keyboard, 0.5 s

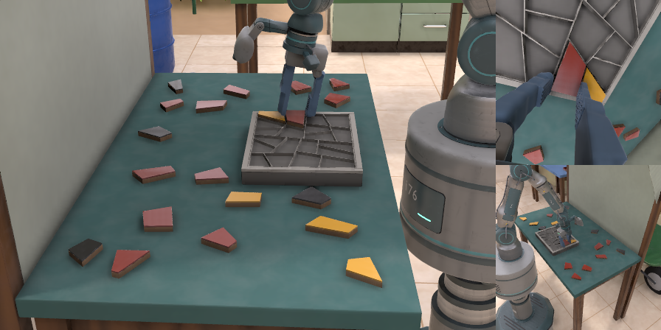R 70 552 1365, -20 98 -1, -98 -20 -2, 43. Base. Camera 604, -1 45 89, 100 2 0

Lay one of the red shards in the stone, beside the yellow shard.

> z15
